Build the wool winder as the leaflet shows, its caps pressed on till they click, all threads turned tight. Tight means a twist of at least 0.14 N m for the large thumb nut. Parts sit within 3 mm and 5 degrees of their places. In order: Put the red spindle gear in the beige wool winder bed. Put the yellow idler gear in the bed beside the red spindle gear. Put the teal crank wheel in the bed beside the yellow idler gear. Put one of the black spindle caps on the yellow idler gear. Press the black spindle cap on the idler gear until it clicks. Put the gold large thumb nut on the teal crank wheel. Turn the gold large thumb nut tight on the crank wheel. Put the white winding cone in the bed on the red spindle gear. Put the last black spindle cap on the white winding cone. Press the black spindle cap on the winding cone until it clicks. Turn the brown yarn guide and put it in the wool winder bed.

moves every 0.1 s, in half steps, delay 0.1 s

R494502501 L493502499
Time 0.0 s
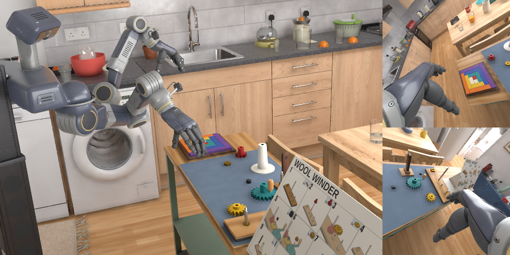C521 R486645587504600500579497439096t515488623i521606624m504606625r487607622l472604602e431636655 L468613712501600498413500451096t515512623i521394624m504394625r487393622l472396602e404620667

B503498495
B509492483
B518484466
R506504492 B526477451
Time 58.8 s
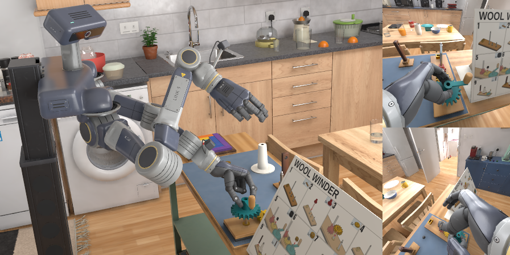C521 R536608554557577529546500411042t515518624i524576626m506576625r490540566l478539560e462622510 L525672545523579442407500463016t515469624i524440625m506438625r490457556l478458551e450633635

L495500506
L494500508
L492502506
L491506505
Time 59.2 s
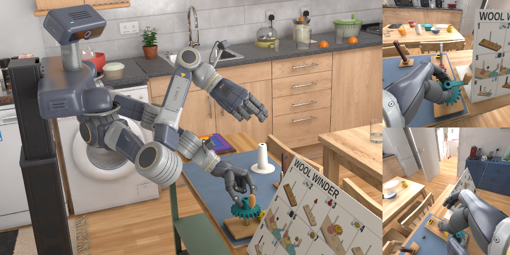C521 R535608553557577529546500411042t515518624i524576626m506576625r490540566l478539560e462622510 L525672546522578442407500463016t515469624i524440625m506438625r490457556l478458551e450634636

hold
hold
L492500504
hold
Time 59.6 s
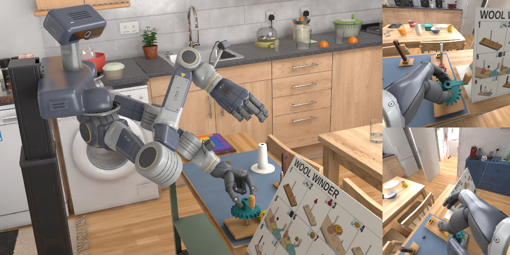C521 R536608553557577529546500411042t515518624i524576626m506576625r490540566l478539560e462622510 L525673546523578442407500463016t515469624i524440625m506438625r490457556l478458551e450634636

L490502502
L490510502501494498500
L490520502503488497500
L489524504
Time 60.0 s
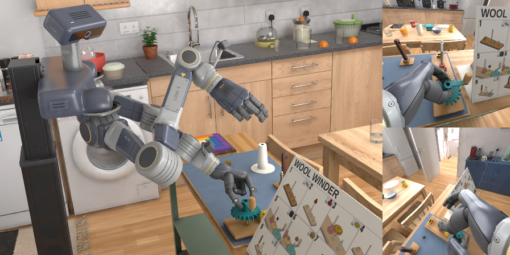C521 R536608554557577529546500411042t515518624i524576626m506576625r490540566l478539560e462622510 L525675545525579443408501460016t515469624i524440625m506438625r490457556l478458551e450634635

L491524505
L492520504
L492516504
L491514505
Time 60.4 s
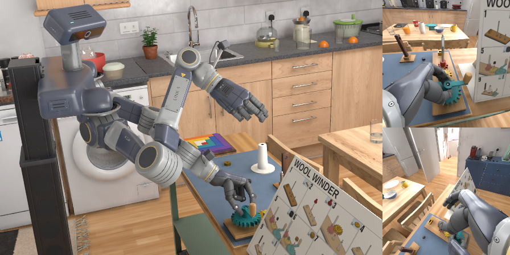C521 R536608554557577529546500411042t515518624i524576626m506576625r490540566l478539560e462622510 L525680545527579444409501458016t515469624i524440625m506438625r490457556l478458551e448636632

L491512505
L492510504
L492510504
hold
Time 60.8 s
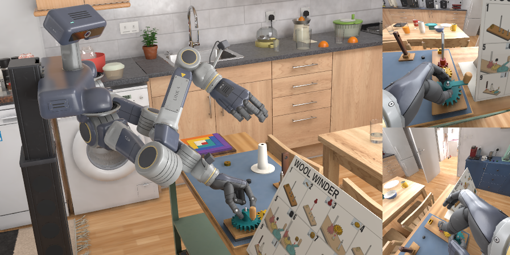C521 R535608554557577529546500411042t515518624i524576626m506576625r490540566l478539560e462622510 L525682545527579445409501458016t515469624i524440625m506438625r490457556l478458551e447637632

L491502505
L491502505500500500500
hold
hold
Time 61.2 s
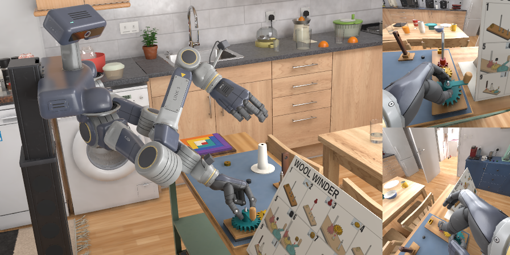C521 R535608554557577529546500411042t515518624i524576626m506576625r490540566l478539560e462622510 L525682545527579444409502458016t515469624i524439625m506438625r490457556l478458551e447637632

Lt501486496i499507498m500509496
Lt500495499i500502499m500503499
Lt500501500i500499500m500499500
Lt500502500i500498500m500498500
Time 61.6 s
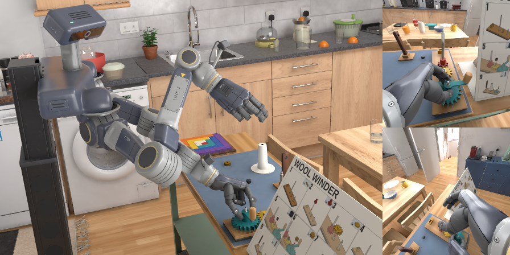C521 R535608554557577529546500411042t515518624i524576626m506576625r490540566l478539560e462622510 L525682545527579444409502458018t515471624i524438625m506437625r490457556l478458551e447637632

Lt500503500i500497500m500497500
Lt500504500i500496500m500496500
Lt500512500i500487500m500487500r500500503l501502502
Lt500512500i500485500m500483500r500501504l500501503
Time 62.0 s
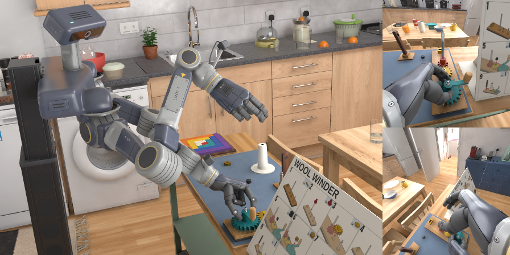C521 R536608553557577529546500411042t515518624i524576626m506576625r490540566l478539560e462622510 L525683545527579444409501458025t515474624i524435625m506434625r490457556l478458551e447637632

Lm500488500r500502507l501502506
Lm500496500r500501504
Lr500500504l500500503
Lr500500502l500500502
